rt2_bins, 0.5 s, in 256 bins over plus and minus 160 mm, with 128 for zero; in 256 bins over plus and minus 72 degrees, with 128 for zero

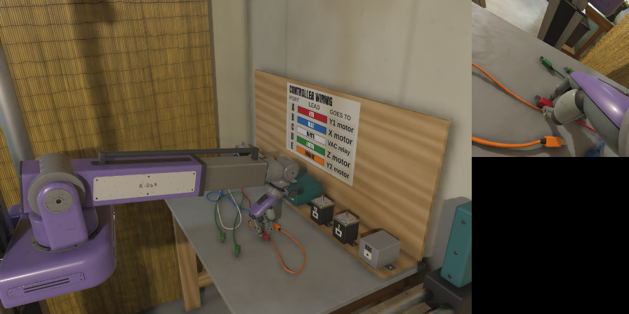R 609 86 18, 12 -14 -98, -98 11 -13, 0, tips 15 39 122, 16 62 122, 7 33 77, -8 28 66, -17 31 57. Base. Camera 228 -819 716, 28 88 -39, 95 -32 -4

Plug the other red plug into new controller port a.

0 128 128 146 128 128 128 255 128 128 128 128 128 128 128 128 124 128 129 127 128 128 128 128 128 128
